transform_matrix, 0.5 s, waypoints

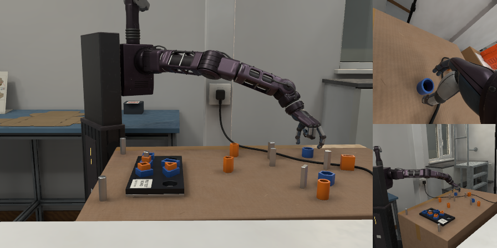R 351 -728 49, 0 0 -100, 24 -97 0, 61, tips 12 2 104, 20 76 106, 5 76 106, -8 34 55, -18 33 50. Base. Camera -618 -1396 321, 56 81 -19, 82 -57 1
matrix: 0.972 0.235 0.004 0.351 0.235 -0.972 0.003 -0.728 0.005 -0.002 -1.000 0.049; gripper: 0.061; thumb: 0.012 0.002 0.104; index: 0.020 0.076 0.106; middle: 0.005 0.076 0.106; ring: -0.008 0.034 0.055; little: -0.018 0.033 0.050
base: 0.000 0.000 0.000

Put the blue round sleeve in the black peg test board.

matrix: 0.972 0.235 0.004 0.350 0.235 -0.972 0.003 -0.728 0.004 -0.002 -1.000 0.035; gripper: 0.050; thumb: 0.012 0.008 0.105; index: 0.020 0.072 0.106; middle: 0.005 0.071 0.105; ring: -0.008 0.033 0.055
